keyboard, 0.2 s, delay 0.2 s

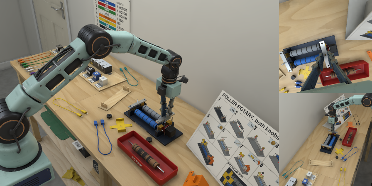R 137 772 973, 0 100 0, 65 0 -76, 17. Base. Camera 888, 1 56 83, 100 -2 0

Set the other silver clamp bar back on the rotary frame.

> x17
